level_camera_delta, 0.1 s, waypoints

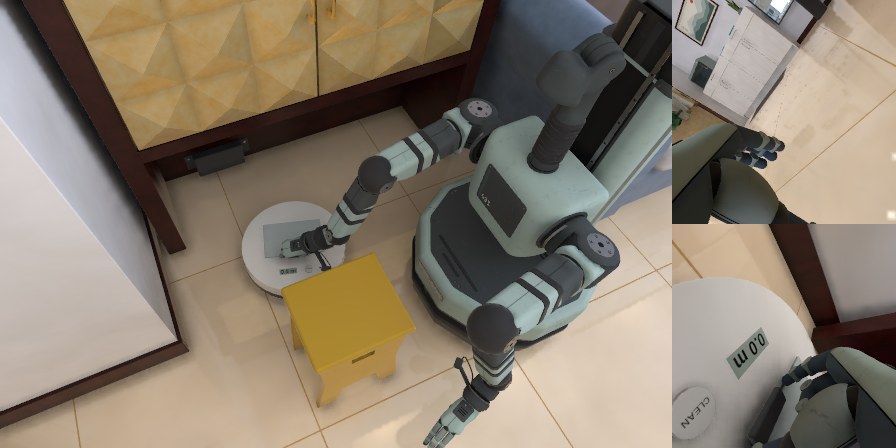R -124 1330 742, -3 94 34, -99 0 -11, 44, tips 12 1 104, 13 78 105, 5 36 58, -8 34 52. L 262 1254 212, -23 93 -28, 71 36 61, 81, tips 13 10 103, 18 -89 104, 3 -89 105, -11 -90 102. Camera 1431, 1 84 54, 100 -1 0

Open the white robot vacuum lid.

R500495500500499500498t500501500i500497500m500501504r500500503 L500500500499501499500t500500500
